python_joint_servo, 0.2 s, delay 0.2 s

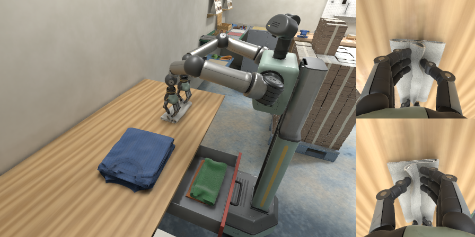R joints 106 10 -122 77 -66 23 -22, 599 -81 910, -3 -1 -100, -100 3 3, 18, tips 0 -19 145, 23 17 147, 0 17 146, -23 17 147. L joints 106 16 -123 79 -66 21 -29, 603 122 908, -3 0 -100, 100 -4 -3, 19, tips 0 19 145, 23 -18 146, 0 -18 146, -23 -18 147. Torso joints 725. Base. Camera 128 1176 1635, 31 -77 -55, -92 -39 3
right.servo_j([1.846, 0.181, -2.132, 1.344, -1.144, 0.395, -0.380])
right.gripper.move(0.018)
right.move_thumb(0.000, -0.019, 0.145)
right.move_index(0.023, 0.017, 0.147)
right.move_middle(0.000, 0.017, 0.146)
right.move_ring(-0.023, 0.017, 0.147)
left.servo_j([1.848, 0.272, -2.140, 1.376, -1.149, 0.373, -0.506])
left.gripper.move(0.019)
left.move_thumb(0.000, 0.019, 0.145)
left.move_index(0.023, -0.018, 0.146)
left.move_middle(0.000, -0.018, 0.146)
left.move_ring(-0.023, -0.018, 0.147)
torso.move(0.725)
base.move(0.000, 0.000, 0.000)

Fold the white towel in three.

right.servo_j([1.861, 0.220, -2.113, 1.439, -1.122, 0.299, -0.323])
right.gripper.move(0.025)
right.move_thumb(0.000, -0.023, 0.145)
right.move_index(0.023, 0.021, 0.147)
right.move_middle(0.000, 0.021, 0.146)
right.move_ring(-0.023, 0.021, 0.147)
left.servo_j([1.862, 0.317, -2.121, 1.474, -1.123, 0.282, -0.452])
left.gripper.move(0.027)
left.move_thumb(0.000, 0.025, 0.145)
left.move_index(0.023, -0.022, 0.146)
left.move_middle(0.000, -0.023, 0.146)
left.move_ring(-0.023, -0.023, 0.147)
